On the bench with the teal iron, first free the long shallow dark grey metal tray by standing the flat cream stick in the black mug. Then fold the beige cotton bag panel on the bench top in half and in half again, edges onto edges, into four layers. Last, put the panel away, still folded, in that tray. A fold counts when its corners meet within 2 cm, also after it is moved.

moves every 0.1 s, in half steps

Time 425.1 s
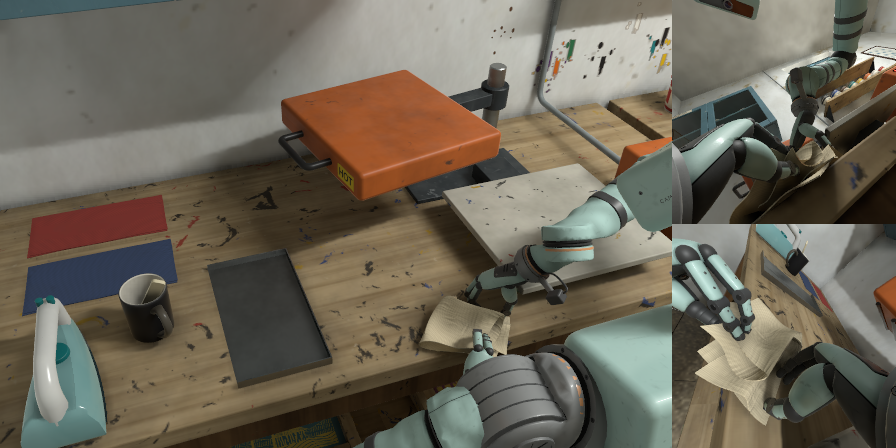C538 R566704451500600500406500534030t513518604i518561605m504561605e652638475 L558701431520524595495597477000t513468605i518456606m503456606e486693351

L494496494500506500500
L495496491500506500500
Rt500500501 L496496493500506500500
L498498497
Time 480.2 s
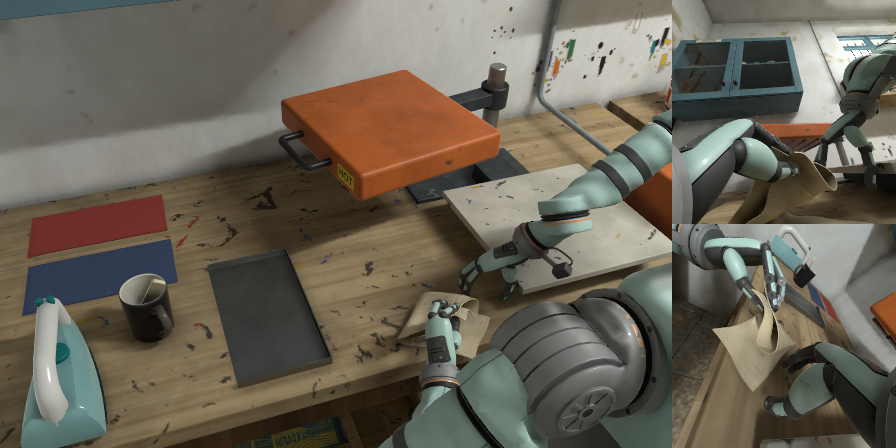C538 R566696454503600499402503520048t513521604i518581605m503581605e648610465 L546688435539526588539582458000t512468605i518456606m503456606e497669334

L506504499502500508500
L506502499504500507500
L507502496505500509500
L507504496505500509500
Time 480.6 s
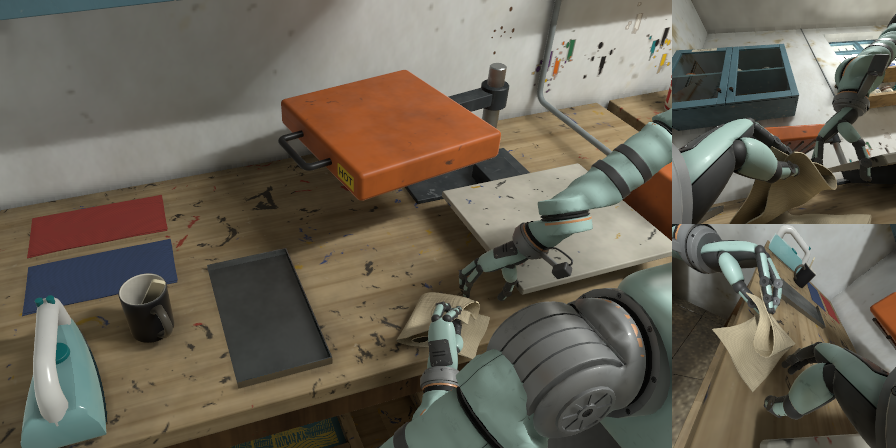C538 R566696454503600499402503520048t513521604i518581605m503581605e648610465 L547689435538526589535585460000t512468605i518456606m503456606e497670334

L507504496504502507500
L505504497502502508500
L505502497504500510500
L508502498505500509500
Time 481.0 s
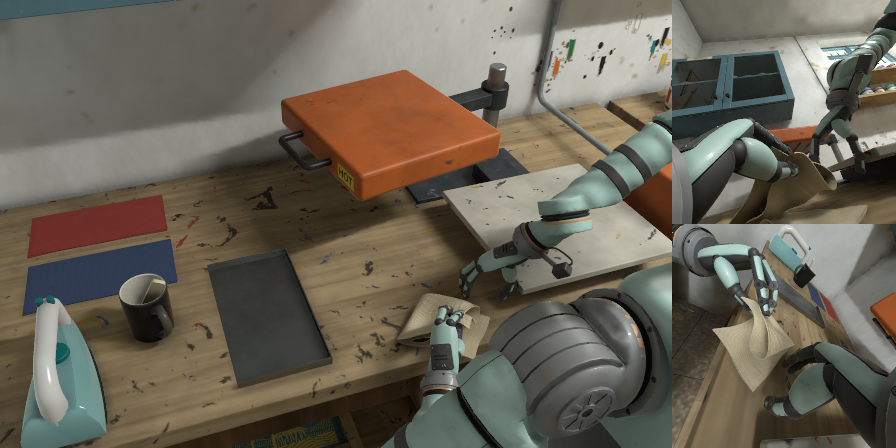C538 R566696454503600499402503520048t513521604i518581605m503581605e648610465 L548691434537526589529588463000t512468605i518456606m503456606e498671334

L508504498504500507500
L505504497502500508500
L505502497502502508500
L505502497504502507500
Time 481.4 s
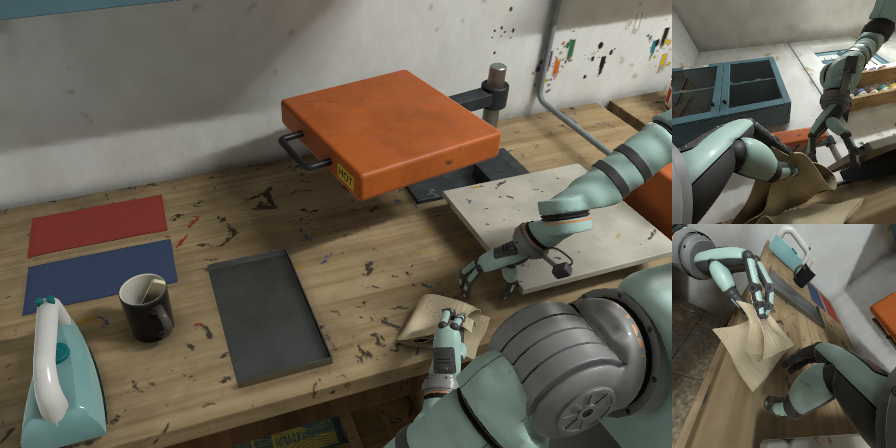C538 R566696454503600499402503520048t513521604i518581605m503581605e648610465 L549692434535525590523591466000t512468605i518456606m503456606e498672335

L505504497504500507500
L505504497504500507500
L505502497504500507500
L506502499502500508500
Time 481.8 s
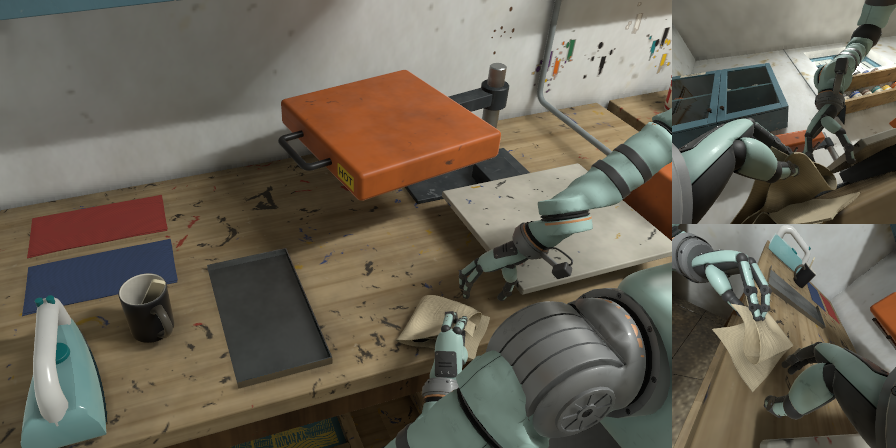C538 R566696454503600499402503520048t513521604i518581605m503581605e648610465 L550694434534524591518593469000t512468605i518456606m503456606e499672335

L506504499502502508500
L505502497504502507500
L505502497504500507500
L505504497502500508500
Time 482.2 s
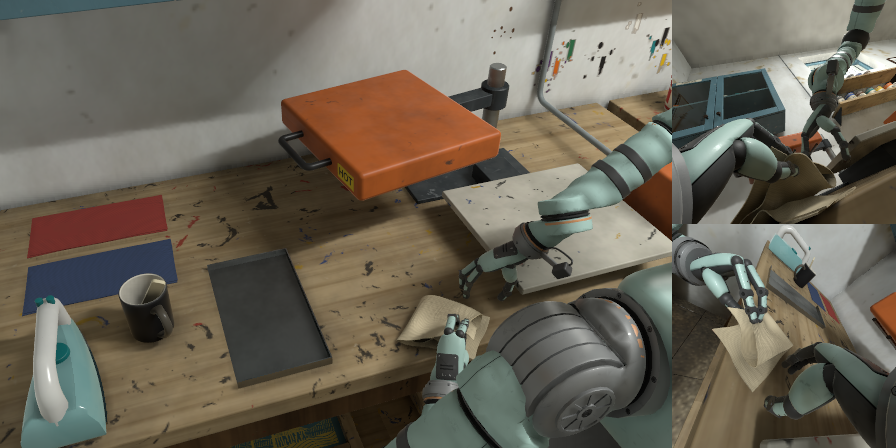C538 R566696454503600499402503520048t513521604i518581605m503581605e648610465 L550695433534523591514595471000t512468605i518456606m503456606e500673336

L505504497502500508500
L505502497504500507500
L505502497504502507500
L504502500504502507500
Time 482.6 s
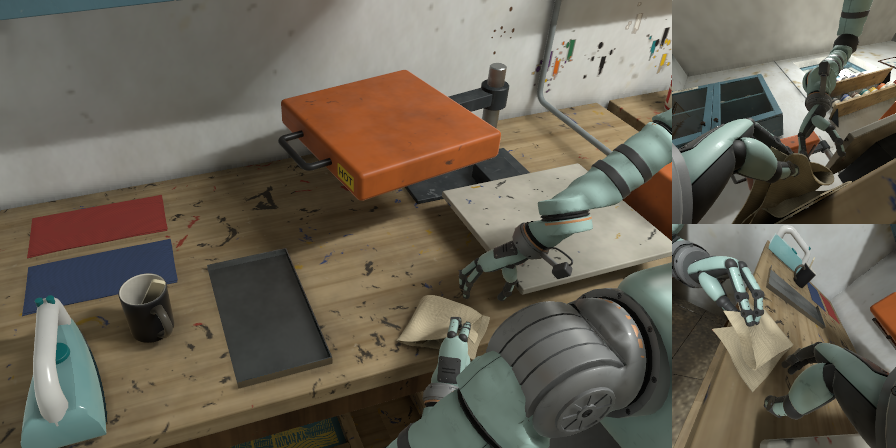C538 R566696454503600499402503520048t513521604i518581605m503581605e648610465 L551696433533523592509596473000t512468605i518456606m503456606e500673336

hold
L503498498
hold
hold
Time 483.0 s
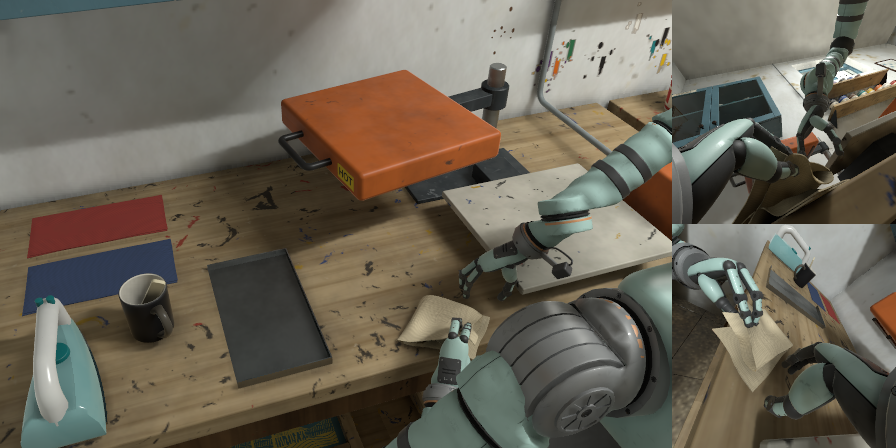C538 R566696454503600499402503520048t513521604i518581605m503581605e648610465 L551697433533522592506596474000t512468605i518456606m503456606e500674336

hold
L503496501498498501500
L507496503498494501500
L507496503499494498500
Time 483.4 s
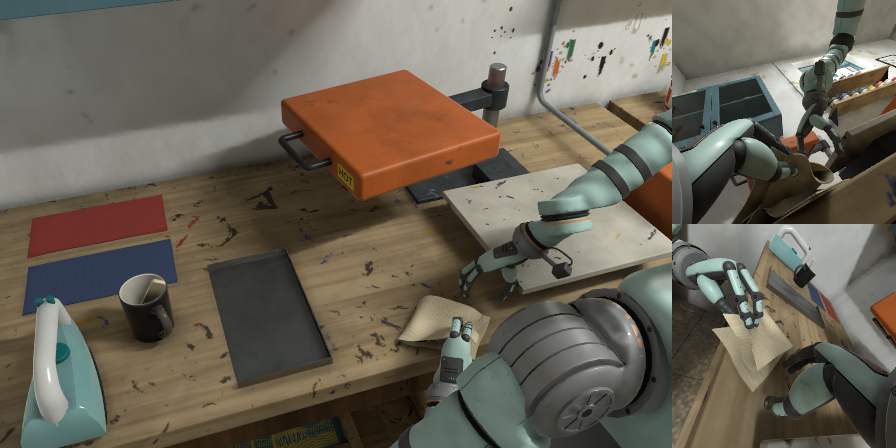C538 R566696454503600499402503520048t513521604i518581605m503581605e648610465 L552697433530523592507596474000t512468605i518456606m503456606e501674336

L507496503499494498500
L507496503500494500500e507506503
L507496503500494500500
L508496505498494501500
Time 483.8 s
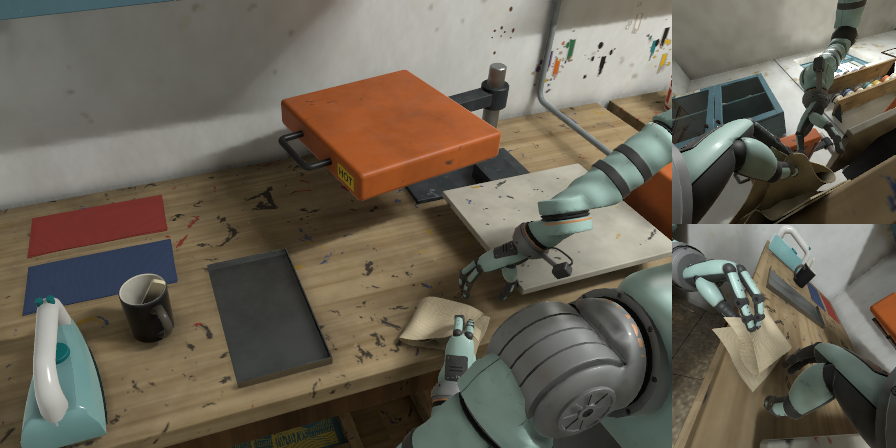C538 R566696454503600499402503520048t513521604i518581605m503581605e648610465 L553696435526524594509596473000t512468605i518456606m503456606e503676336

L507496503498496501500
L504498500
L503502498500500504500
L503504498501500506500
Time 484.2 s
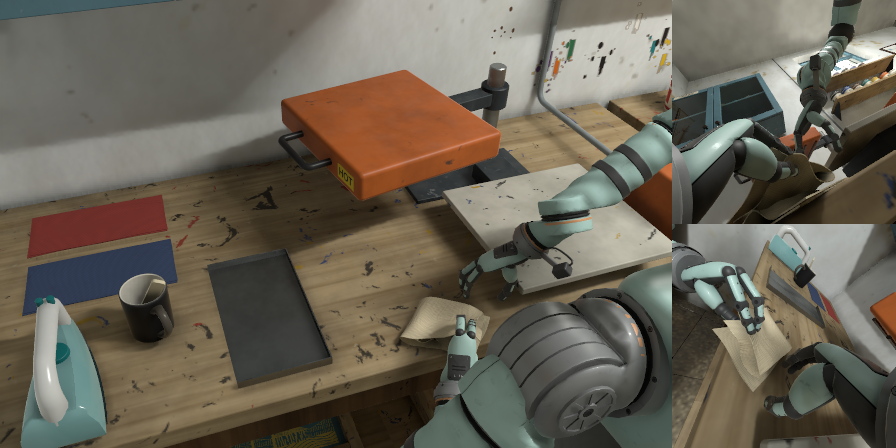C538 R566696454503600499402503520048t513521604i518581605m503581605e648610465 L553697435524525594507596473000t512468605i518456606m503456606e504677335

L501504497500500504500
L501504497499500506500
L502504499500500507500
L502504499501500506500
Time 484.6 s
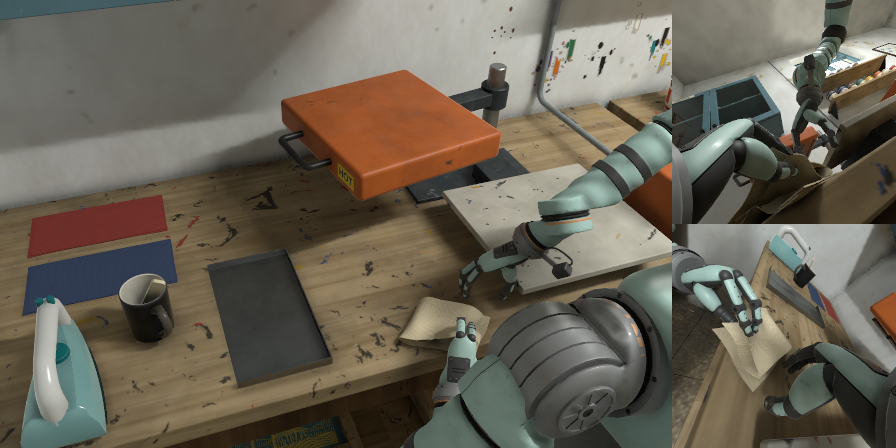C538 R566696454503600499402503520048t513521604i518581605m503581605e648610465 L553698435523525594503596473000t512468605i518456606m503456606e504677335

L502504496500500504500
L502500496499500503500
hold
hold
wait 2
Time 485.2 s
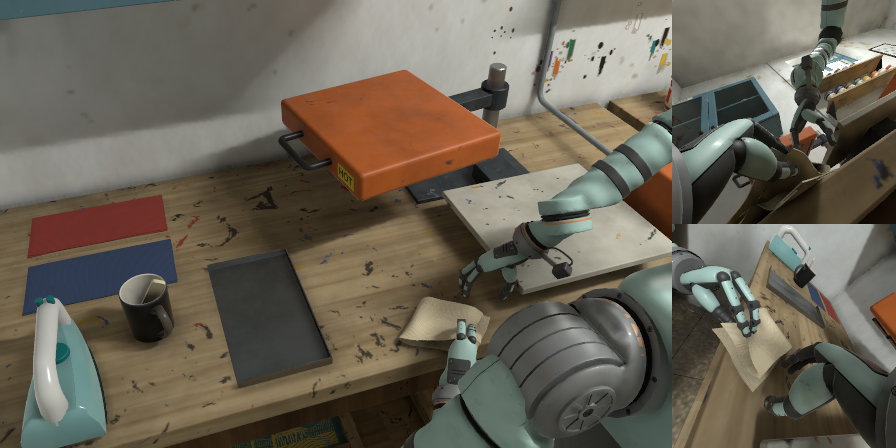C538 R566696454503600499402503520048t513521604i518581605m503581605e648610465 L553699434523526594501596473000t512468605i518456606m503456606e504677335

R499488494t500499500i500497500m500497500
R494480490500498500500t500501500i500495500m500495500
R488482488501494502500i500495500m500494500
R483490487501494502500i500495500m500495500
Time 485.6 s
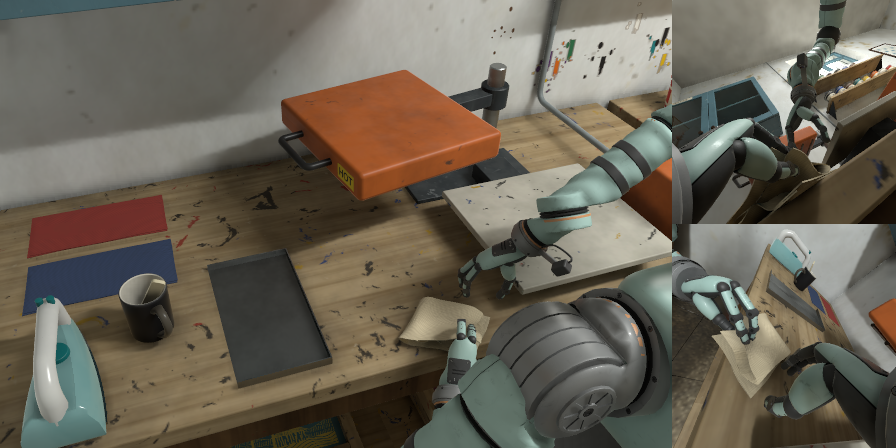C538 R565694452503600499402503518043t513521604i518577605m503576605e646608464 L553699434523526594501596473000t512468605i518456606m503456606e504677335

R482496485501494502500t500501500i500495500m500495500
R482498483501494502500t500501500i500495500m500495500
R483498484499494503500t500497500i500495500m500495500
R483498484499494503500i500495500m500495500
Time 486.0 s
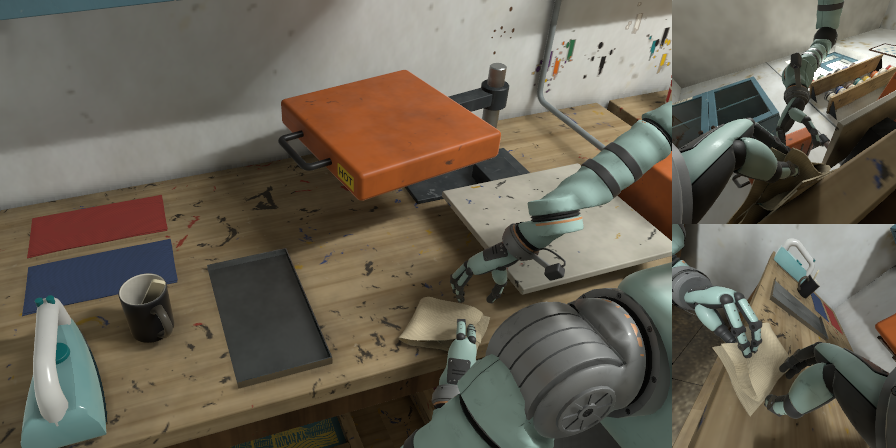C538 R560694449502600499401502514037t513522604i518571605m503570605e642609463 L553699434523526594501596473000t512468605i518456606m503456606e504677335

R484500486501494502500i500495500m500495500
R485500488501494502500t500498500i500495500m500495500
R492498491t500498500i500495500m500495500
Ri500495500m500495500
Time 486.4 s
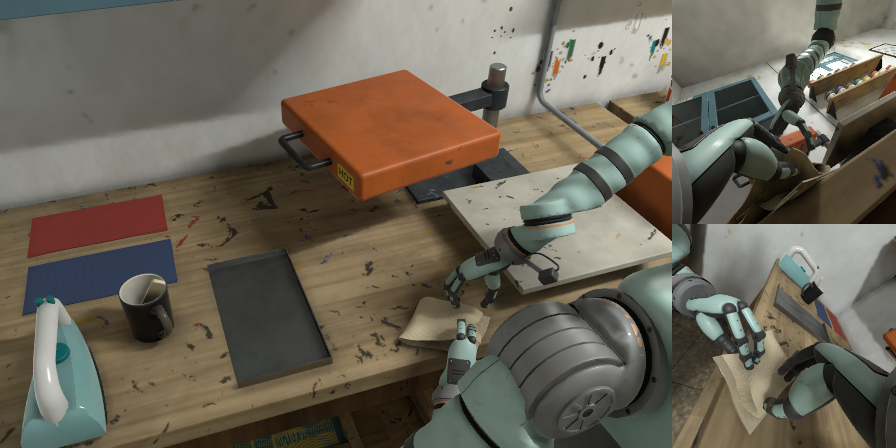C538 R557694447501600500400501510034t513518604i518565605m504564605e639609463 L553699434523526594501596473000t512468605i518456606m503456606e504677335

Ri500495500m500495500
Rt500499500i500495500m500495500
Ri500495500m500495500
R502498499i500495500m500495500
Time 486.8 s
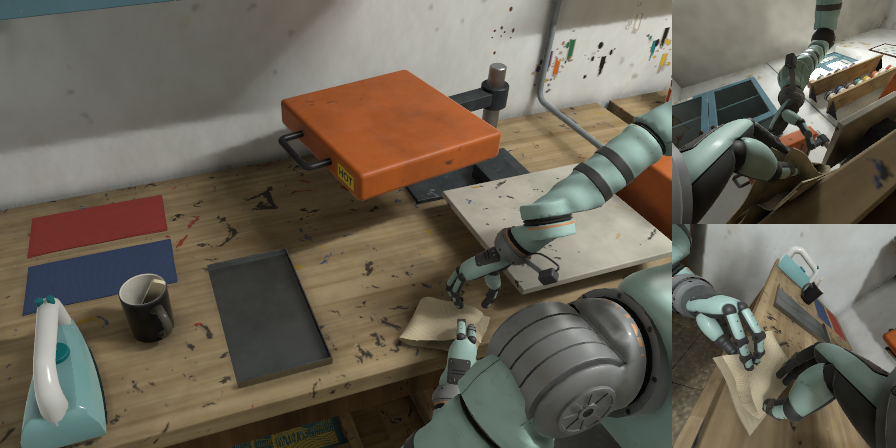C538 R557694447501600500400501510029t513517604i517559605m504558605e639609463 L553699434523526594501596473000t512468605i518456606m503456606e504677335

Ri500495500m500495500
Ri500495500m500495500
Ri500495500m500495500
Ri500495500m500495500
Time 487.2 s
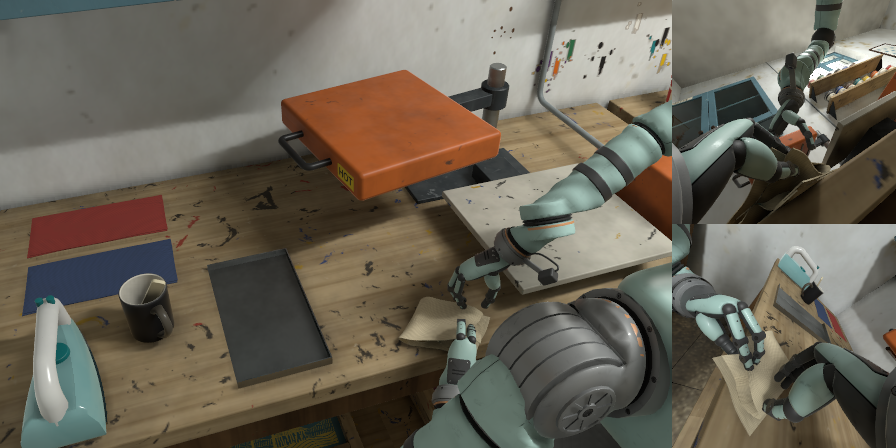C538 R557694447501600500400501510024t513517604i517553605m504553605e639610463 L553699434523526594501596473000t512468605i518456606m503456606e504677335

Ri500495500m500495500
Rt500505499i500498499m500500499
Rt500503500i500498500m500498500
Rt500506500
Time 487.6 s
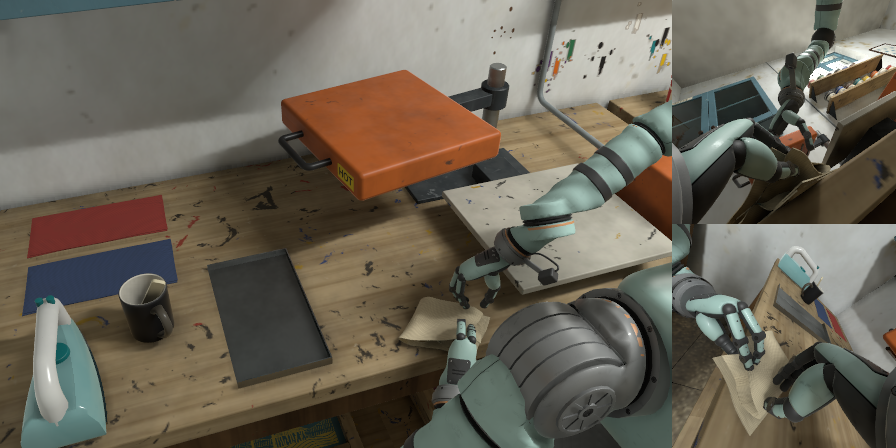C538 R557694447501600500400501510017t513520604i517548605m504549605e639610463 L553699434523526594501596473000t512468605i518456606m503456606e504677335

hold
Rt500505500
Rt500505500
Rt500504500
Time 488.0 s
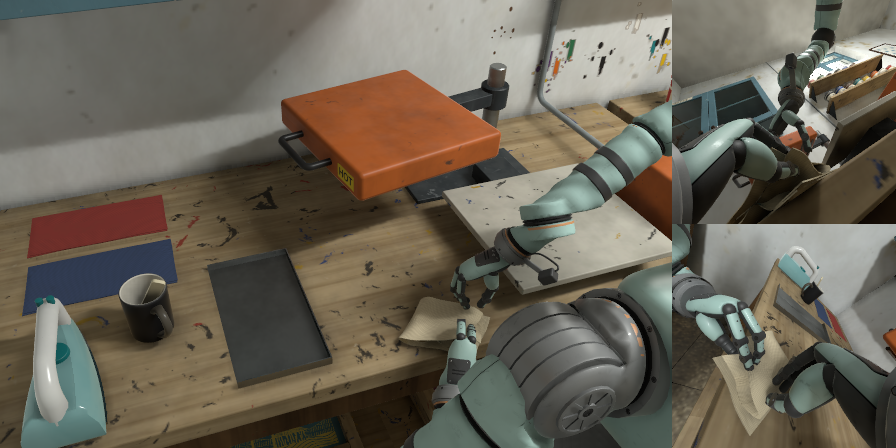C538 R557694447501600500400501510010t513525604i517548606m504547605e639610463 L553699434523526594501596473000t512468605i518456606m503456606e504677335

Rt500504500
Rt500504500
Rt500502499i500498499
Rt500506498i500495498m500498499
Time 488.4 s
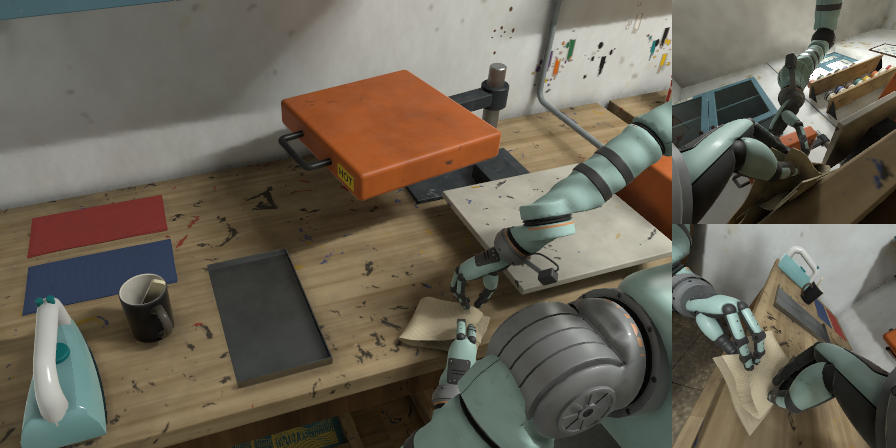C538 R557694447501600500400501510006t513529604i517547605m504547605e639610463 L553699434523526594501596473000t512468605i518456606m503456606e504677335

Rt499500500i500499500m500499500
Rt500504499i500498499m500499499
Rt501508498i500496498m500498499
Rt501511496i500494497m500497498
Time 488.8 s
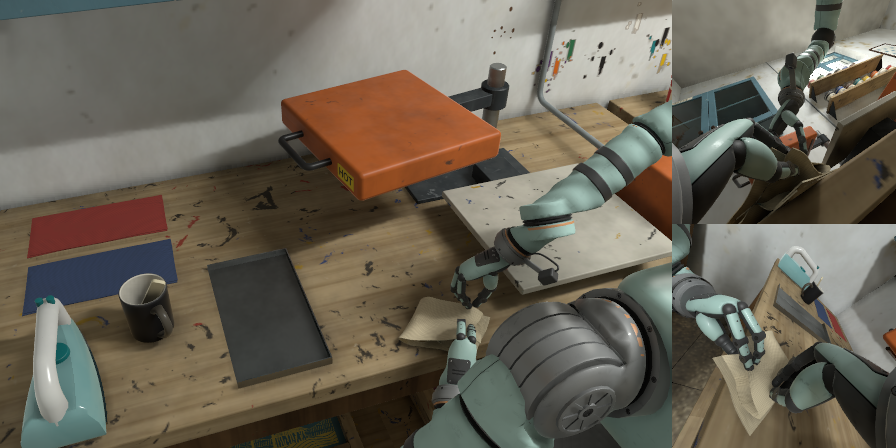C538 R557694447501600500400501510000t513532603i517544604m504546604e639610463 L553699434523526594501596473000t512468605i518456606m503456606e504677335

R502498499t501508497 L502498499
R501506497t501502499i500498499m500500501 L502500499499500503500
R500514496t500496502i500502501m500502502 L501502497500502504500
R498516497m500502501 L500502496499502503500
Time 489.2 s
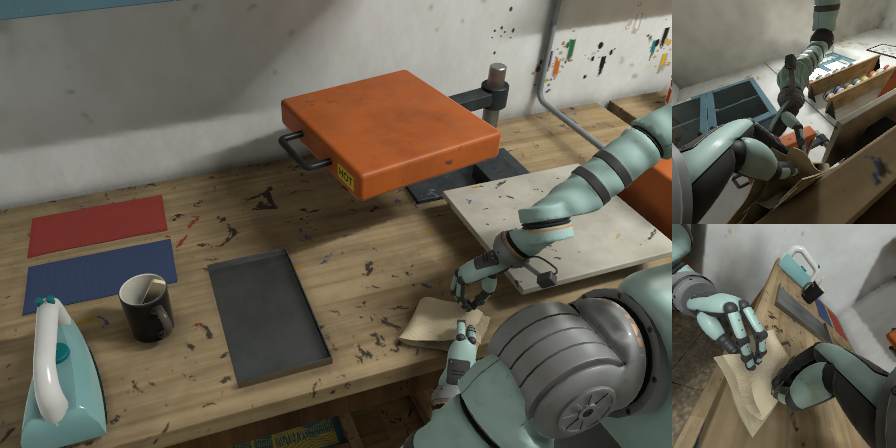C538 R556696446501600500400501510000t513535602i518544604m504545604e638611462 L553700434523526594499596473000t512468605i518456606m503456606e504676336

R499514498501500502500t500496502i500504502m500503501 L501502497498502504500
R501514497i500503501 L501502497
R501514497 L501502497499500503500
R501514497
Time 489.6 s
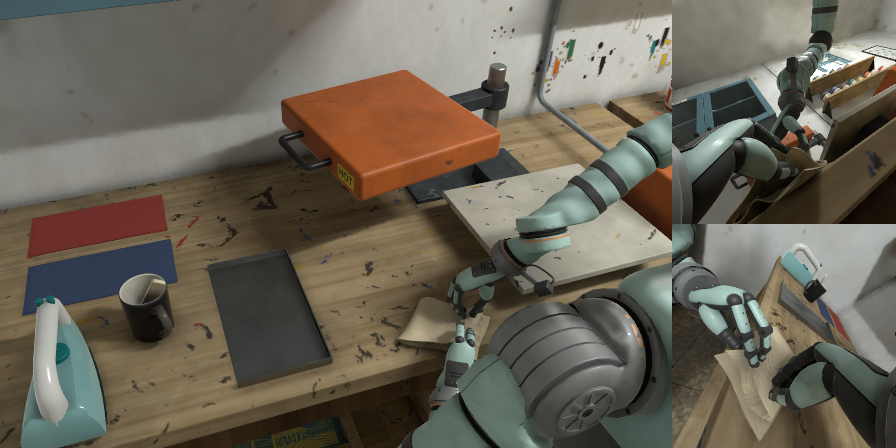C538 R556700446500600500400500510004t513531604i518547605m504547605e638615462 L552701434523528593497596472000t512468605i518456606m503456606e503676335

R501514497
R502514499 L503498498498502501500
R503512498
R503506498
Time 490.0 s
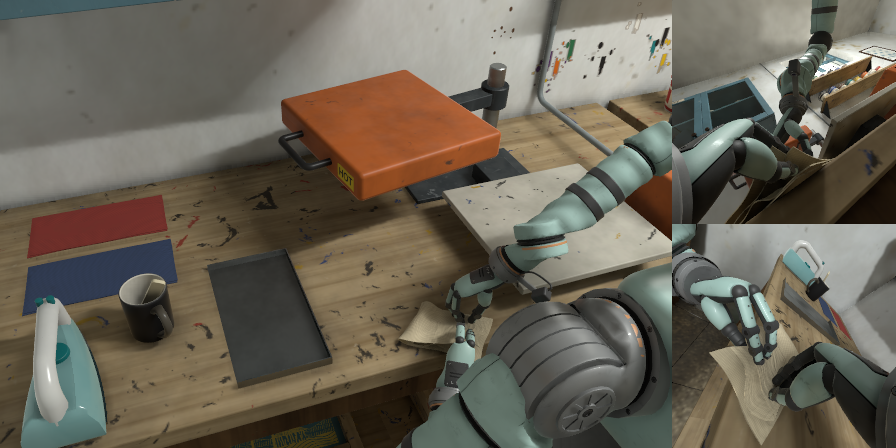C538 R555703446500600500400500510004t513531604i518548605m504548605e637618462 L553701434524529593496596471000t512468605i518456606m503456606e503676335

hold
hold
hold
hold
L502494499
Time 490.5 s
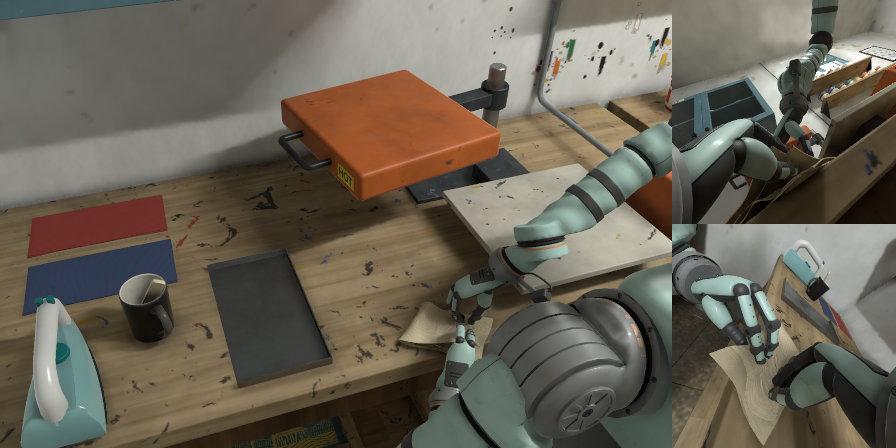C538 R555703446500600500400500510004t513531604i518548605m504548605e637618462 L553701434524529593496596471000t512468605i518456606m503456606e503676335

Ri499499500 Lt501493497i499504498m500502498
Rt499499501 L502492499t501500499i499497499m500497499
Lt501504499i500492500m500494499
L501494497t501505500i500493500m500494500
